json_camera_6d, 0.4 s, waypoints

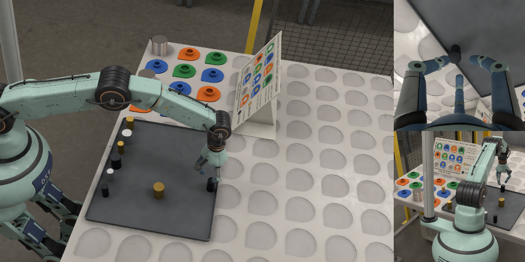R 52 151 1492, -8 67 74, -34 -72 61, 45, tips 0 -30 146, 26 15 147, -26 15 146. Base. Camera 1292, 7 -67 -74
{"arm": {"position": [0.052, 0.151, 1.492], "rotation": [-0.938, 0.201, -0.281, -0.337, -0.716, 0.611], "gripper": 0.045, "thumb": [0.000, -0.030, 0.146], "index": [0.026, 0.015, 0.147], "middle": [-0.026, 0.015, 0.146]}, "base": [0.000, 0.000, 0.000]}

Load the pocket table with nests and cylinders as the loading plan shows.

{"arm": {"position": [0.056, 0.163, 1.489], "rotation": [-0.939, 0.201, -0.279, -0.336, -0.713, 0.615], "gripper": 0.044, "thumb": [0.000, -0.030, 0.147], "index": [0.026, 0.015, 0.147], "middle": [-0.026, 0.015, 0.147]}, "base": [0.000, 0.000, 0.000]}
